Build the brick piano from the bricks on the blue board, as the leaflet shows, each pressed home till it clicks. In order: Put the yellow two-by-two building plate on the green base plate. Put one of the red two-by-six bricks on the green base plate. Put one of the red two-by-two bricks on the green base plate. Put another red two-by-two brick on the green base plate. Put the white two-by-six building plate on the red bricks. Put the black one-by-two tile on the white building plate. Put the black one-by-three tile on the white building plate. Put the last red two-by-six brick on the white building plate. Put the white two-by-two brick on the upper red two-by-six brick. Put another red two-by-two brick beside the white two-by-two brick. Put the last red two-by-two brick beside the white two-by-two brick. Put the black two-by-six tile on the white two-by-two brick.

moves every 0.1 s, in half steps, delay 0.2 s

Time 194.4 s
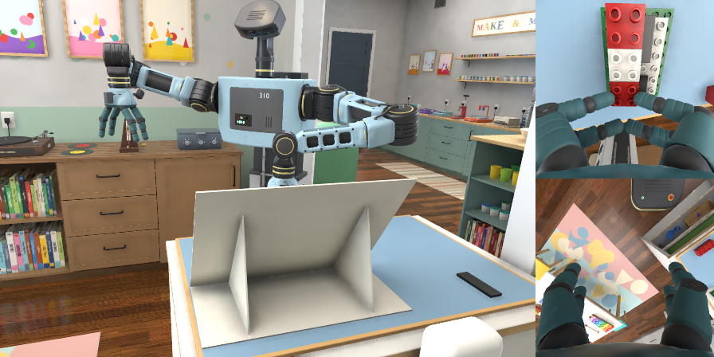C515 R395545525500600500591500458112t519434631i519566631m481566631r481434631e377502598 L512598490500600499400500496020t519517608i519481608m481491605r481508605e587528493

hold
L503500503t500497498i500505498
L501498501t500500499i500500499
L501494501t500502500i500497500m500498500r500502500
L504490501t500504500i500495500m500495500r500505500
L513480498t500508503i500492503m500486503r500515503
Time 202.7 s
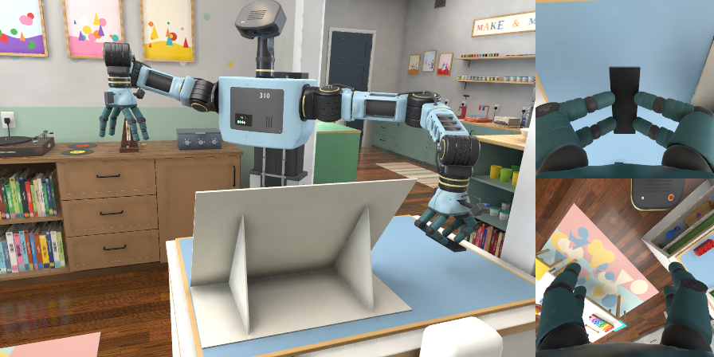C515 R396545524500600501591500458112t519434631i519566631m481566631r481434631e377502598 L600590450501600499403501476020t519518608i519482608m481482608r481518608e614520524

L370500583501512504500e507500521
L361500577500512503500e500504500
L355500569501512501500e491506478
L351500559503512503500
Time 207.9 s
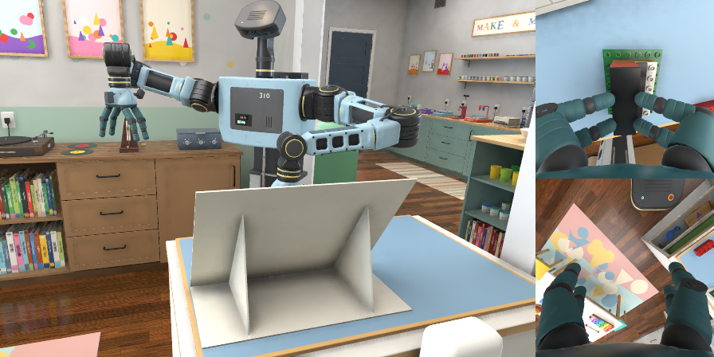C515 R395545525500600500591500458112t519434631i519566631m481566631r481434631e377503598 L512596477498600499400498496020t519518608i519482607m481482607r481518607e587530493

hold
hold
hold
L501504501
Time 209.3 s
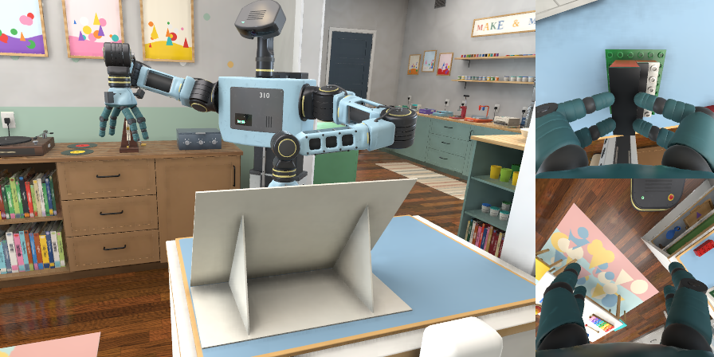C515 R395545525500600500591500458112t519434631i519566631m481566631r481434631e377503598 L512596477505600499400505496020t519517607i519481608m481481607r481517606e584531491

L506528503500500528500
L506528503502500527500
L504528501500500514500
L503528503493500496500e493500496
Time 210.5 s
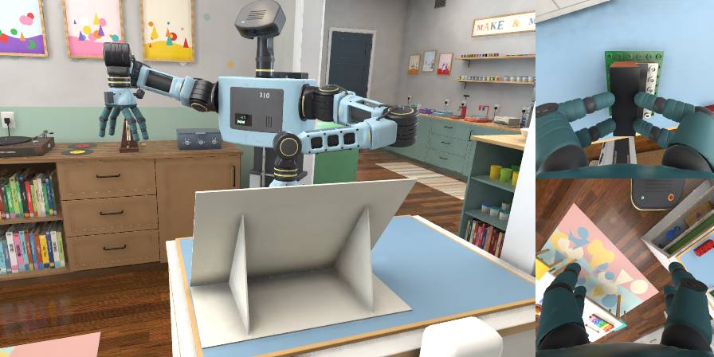C515 R395545525500600500591500458112t519434631i519566631m481566631r481434631e377503598 L512596477500600498400499496020t519518608i519482607m481482606r481518607e587529493

L501500501
hold
hold
L501498501t500498499i500502499m500503499r500498499
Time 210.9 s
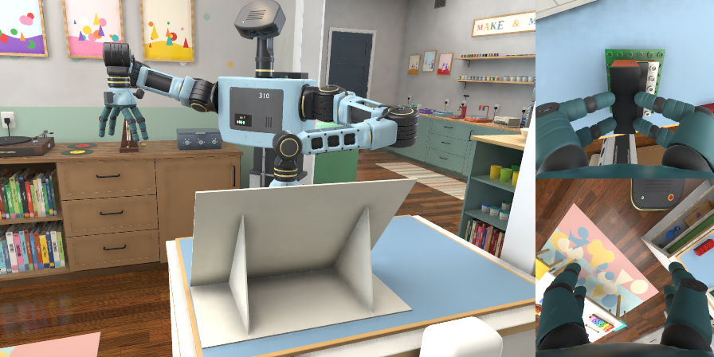C515 R395545525500600500591500458112t519434631i519566631m481566631r481434631e377503598 L513596477500600500400500496020t519518608i519482608m481482608r481518608e587529493

L501496501t500500499i500500499m500500499r500500499
L501494501t500502500i500498500m500498500r500502500
L501488501t500505500i500495500m500495500r500505500
L503472503t500509504i500491504m500491504r500509504
L501454504t500515511i500482512m500482512r500517512
L501432504r500515511
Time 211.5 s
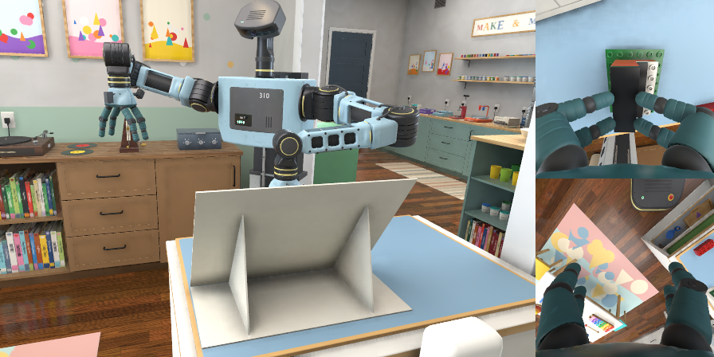C515 R395545525500600500591500458112t519434631i519566631m481566631r481434631e377502598 L513594477500600500400500496026t519521608i519479608m481479608r481521608e587529493

L501420504t500510506
L503428506t500505503r500505503
L503446506t500503501
L501470504
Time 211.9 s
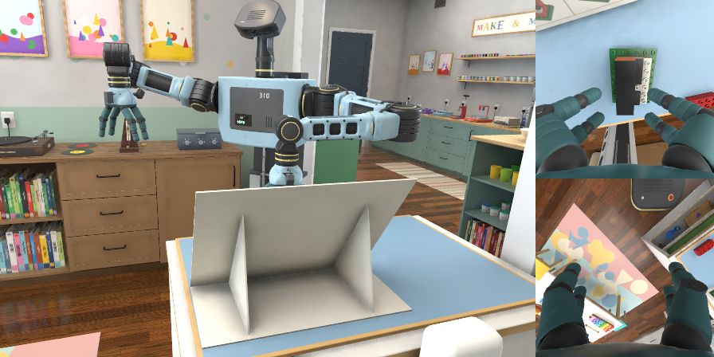C515 R395545525500600500591500458112t519434631i519566631m481566631r481434631e377502598 L513583478500600499400500496057t519536619i519463620m481463620r481536619e588525493

hold
hold
L501500501
hold
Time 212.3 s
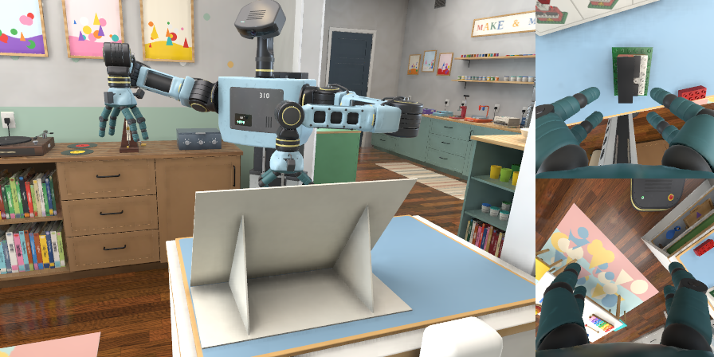C515 R395545525500600500591500458112t519434631i519566631m481566631r481434631e377502598 L513577478500600499400500496060t519538620i519462620m481462620r481538620e588524493

hold
hold
L503500503
L504502501
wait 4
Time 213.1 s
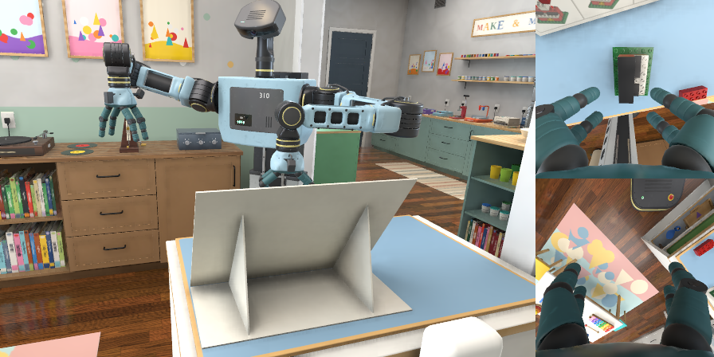C515 R395545525500600500591500458112t519434631i519566631m481566631r481434631e377503598 L513578478500600500400500496060t519538620i519462620m481462620r481538620e588524493

hold
hold
hold
hold
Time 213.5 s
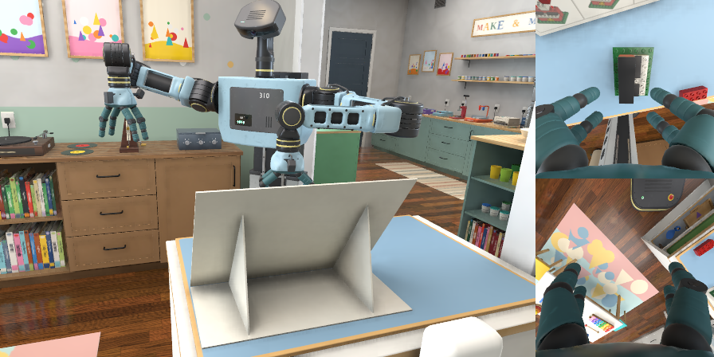C515 R395545525500600500591500458112t519434631i519566631m481566631r481434631e377503598 L513578478500600500400500496060t519538620i519462620m481462620r481538620e588524493

hold
hold
hold
hold
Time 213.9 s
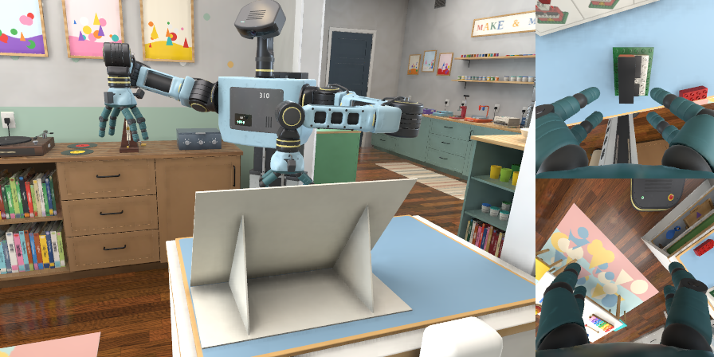C515 R395545525500600500591500458112t519434631i519566631m481566631r481434631e377503598 L513578478500600500400500496060t519538620i519462620m481462620r481538620e588524493

done
